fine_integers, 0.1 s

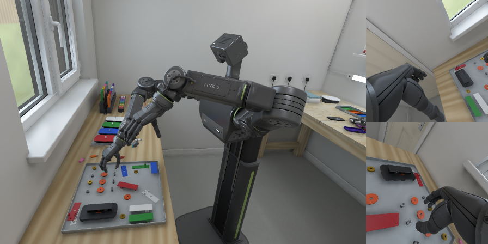R 595 -73 898, 0 0 -100, 96 26 0, 42, tips 13 13 104, 20 68 105, 5 67 105, -8 34 55, -18 33 50. L 528 213 1198, 0 0 -100, -100 0 0, 81, tips 13 10 103, 18 -89 104, 3 -90 105, -11 -90 102, -24 -88 86. Base. Camera 692 779 1525, -42 -81 -42, -90 43 8
59522,-7259,89774,-19044,-24969,-5,4245,1282,1283,10420,1978,6826,10549,528,6749,10524,-837,3362,5514,-1817,3261,4985,52776,21271,119792,22206,-22186,-6,8060,1263,1034,10330,1774,-8904,10425,334,-8953,10525,-1055,-9011,10210,-2367,-8787,8574,0,0,0

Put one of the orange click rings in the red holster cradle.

61612,-12689,87368,-18938,-25046,9,4262,1283,1133,10442,1980,6734,10548,530,6605,10524,-848,3365,5490,-1770,3268,4979,52777,21247,119798,22208,-22184,-21,8060,1263,1034,10330,1774,-8904,10425,334,-8954,10525,-1055,-9011,10210,-2367,-8787,8574,0,2,1
